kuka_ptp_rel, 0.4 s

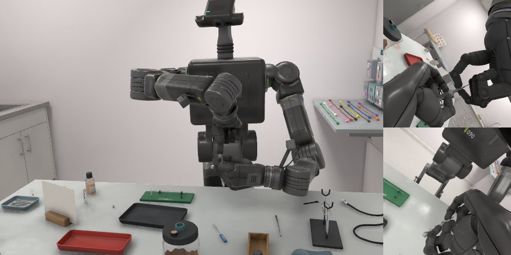R joints 96 9 -95 59 131 -110 -116, 434 -38 190, -4 -2 -100, -99 14 4, 0, tips 18 36 106, 20 54 108, 6 45 63, -10 43 56, -22 42 51. L joints 33 10 -27 74 117 -71 15, 433 -49 172, -67 -72 18, -73 68 0, 0, tips 18 -35 106, 19 -55 108, 7 -45 63, -10 -43 56, -22 -42 51. Torso joints 368. Base. Camera 1378 -68 502, -97 -5 -24, -4 100 -4

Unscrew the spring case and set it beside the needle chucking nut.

R: PTP_REL {A1 2.41, A2 -3.60, A3 -5.18, A4 -1.76, A5 -0.24, A6 -3.42, A7 -11.91}
R: GRIP(0.3)
L: PTP_REL {A1 -0.03, A2 -0.04, A3 -0.01, A4 -0.17, A5 0.01, A6 -0.05, A7 -0.16}
L: GRIP(0.0)
SET_torso({t1 0.9})
